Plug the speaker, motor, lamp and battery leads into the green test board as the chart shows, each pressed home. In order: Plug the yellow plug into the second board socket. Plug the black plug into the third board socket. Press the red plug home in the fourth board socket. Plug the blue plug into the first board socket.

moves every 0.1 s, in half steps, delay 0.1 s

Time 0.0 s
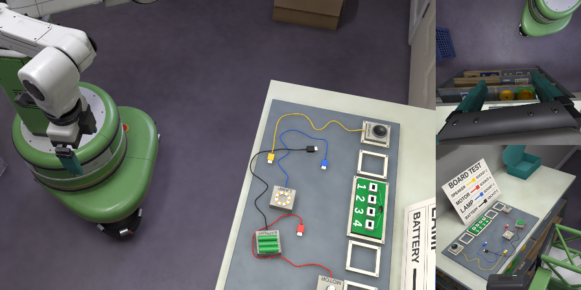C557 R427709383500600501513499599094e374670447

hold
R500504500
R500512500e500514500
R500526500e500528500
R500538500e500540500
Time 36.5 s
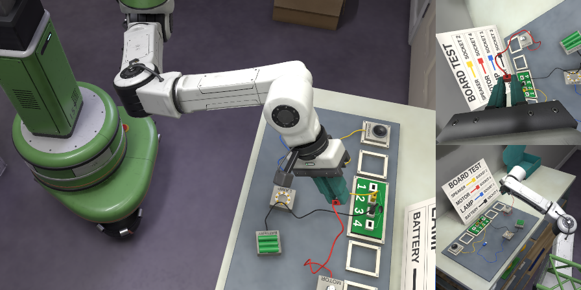C557 R560706350551580467421558519015e460692408

R575564501455424509500e528556486
R569568501453424508500e523560488
R563572501452426506500e518560489
R554576503448428504500e512562489
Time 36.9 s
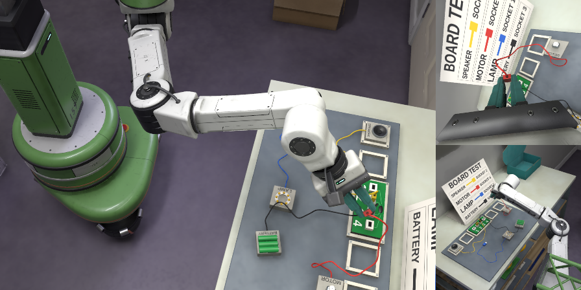C557 R575721350563573473424549457015e466704405

R542580505444430503500e499564489
R534586507444434503500
R523588505451444501500
R515586505461458502500
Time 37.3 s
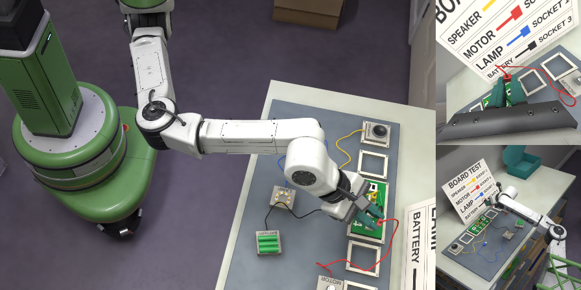C557 R583738351573565479455522414015e465718404

R508578502474474502500
R503566503485486501500e492534499
R503548511489490503500e489522501
R502532521491492503500
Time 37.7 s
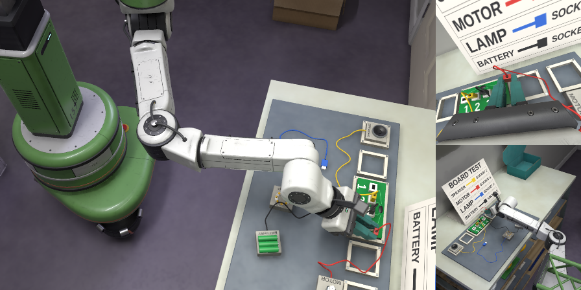C557 R584753353575563480468508406015e464727403

R503516528492492504500
R503504528493494502500
R503498528493494502500
R502500526496494501500
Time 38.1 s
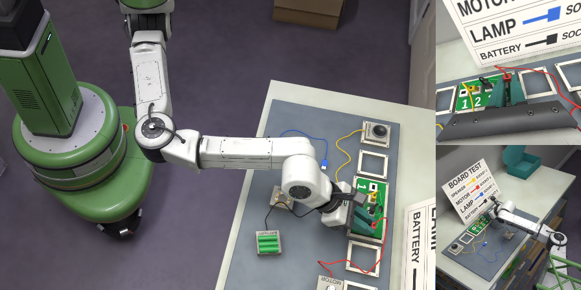C557 R585755358575564480472503404015e462728403

R503500518496496501500
R503500511497498501500
hold
hold
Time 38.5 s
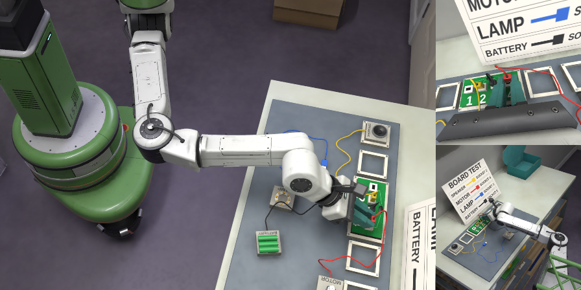C557 R585755361575564480474501403015e461728403

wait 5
R499500502
R499502502499500502500
R497508501
R500510500
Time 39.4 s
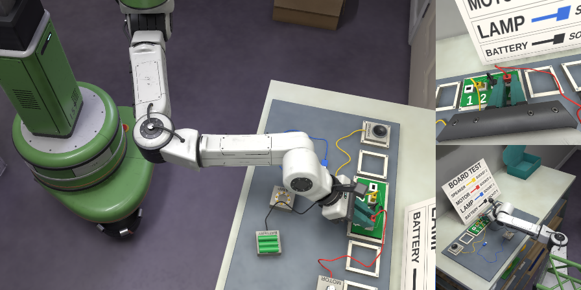C557 R585756361574564480474500403015e462728403

R500514500
R500516500
R499518502
R499522502
